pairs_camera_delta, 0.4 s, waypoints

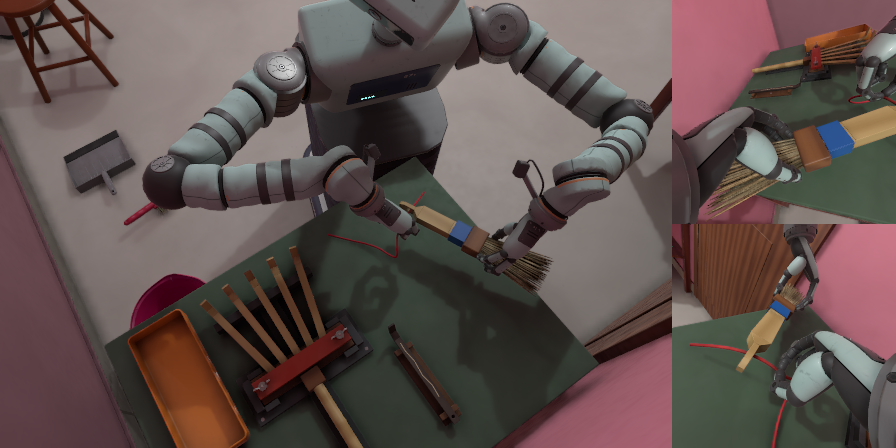R 123 9 976, 17 28 94, 78 55 -30, 0, tips 16 33 91, 17 44 92, 5 38 53. L 281 45 932, -33 19 92, 37 -87 31, 40, tips 4 -12 106, 23 -60 105, 3 -68 106. Base. Camera 947, -5 -43 -90

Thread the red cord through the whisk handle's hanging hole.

R: position x=-27 y=+38 z=+18 rotation rx=-8.9 ry=-4.5 rz=+5.3 thumb thumb_x=-1 thumb_y=+8 thumb_z=-5 index index_x=+0 index_y=-8 index_z=-5 middle middle_x=+0 middle_y=+0 middle_z=+0 | L: position x=-34 y=+53 z=+10 rotation rx=-0.3 ry=+0.7 rz=+0.8 grip=-15 thumb thumb_x=+4 thumb_y=-29 thumb_z=-5 index index_x=-2 index_y=+12 index_z=-3 middle middle_x=+0 middle_y=+15 middle_z=-4 | base forward=+0 left=+0 turn_left=+0.0
